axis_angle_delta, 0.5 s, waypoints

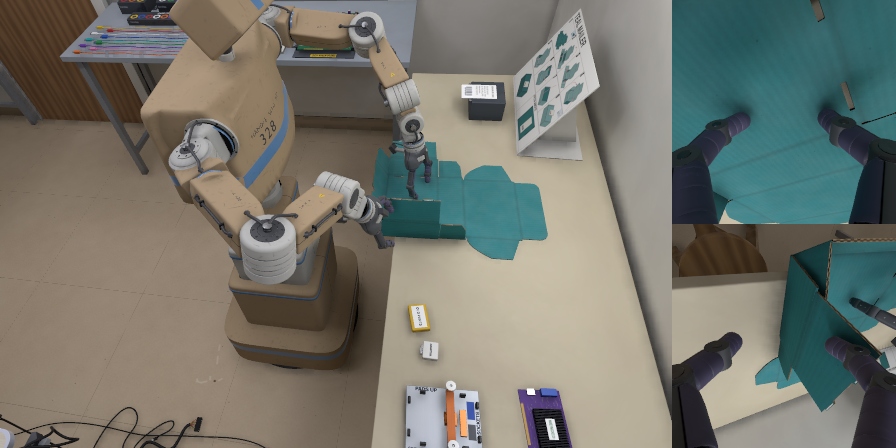R 414 -179 916, 37 40 -84, -10 91 40, 72, tips 0 -45 146, 0 44 146. L 488 56 819, 19 -10 -98, 43 90 -1, 58, tips 0 38 146, 0 -37 147. Base. Camera 471 -892 1822, -17 61 -78, 98 16 -9

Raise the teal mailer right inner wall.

right position: 0.0 3.7 0.3; rotation: -0.98 0.15 -0.14 5.4; gripper: 7.4; thumb: 0.0 0.0 0.0; index: 0.0 0.2 0.1
left position: -0.3 0.2 -1.2; rotation: 0.78 0.58 -0.23 0.7; gripper: 4.3; thumb: 0.0 -0.2 0.0; index: 0.0 0.6 0.1
base: 0.0 0.0 0.0
